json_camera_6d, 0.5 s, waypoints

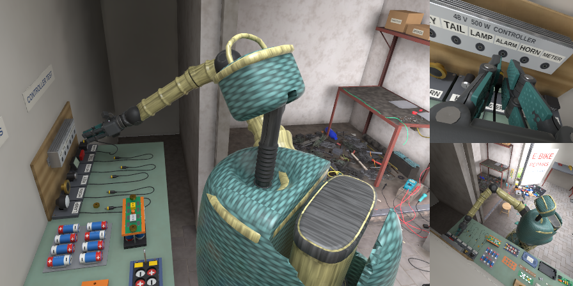R -568 -30 1379, -92 40 4, -18 -50 85, 12. Base. Camera 896, 4 -86 -50
{"arm": {"position": [-0.568, -0.030, 1.379], "rotation": [-0.356, -0.771, -0.528, -0.184, -0.496, 0.849], "gripper": 0.012}, "base": [0.000, 0.000, 0.000]}

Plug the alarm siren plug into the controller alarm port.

{"arm": {"position": [-0.609, -0.027, 1.370], "rotation": [-0.354, -0.765, -0.538, -0.193, -0.503, 0.843], "gripper": 0.000}, "base": [0.000, 0.000, 0.000]}
